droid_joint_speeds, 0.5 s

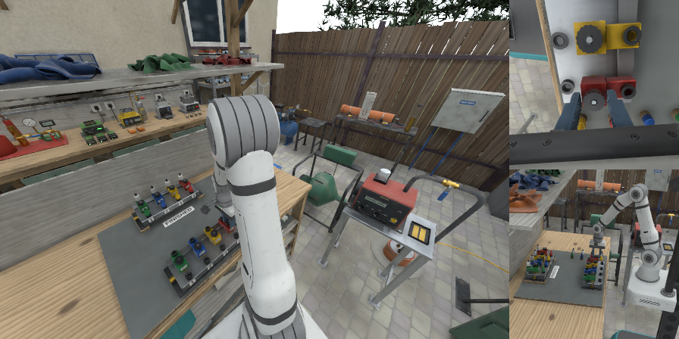R joints 14 16 130 0 34 -114, 438 -92 115, 0 -1 -100, 98 19 0, 35. Torso joints 540. Base. Camera -6 98 728, 65 -49 -58, -60 -80 0

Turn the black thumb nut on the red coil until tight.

[0.00, 0.00, 0.00, 0.02, 0.00, -1.61, 0.83, 0.000, 0.000, 0.000, 0.000]
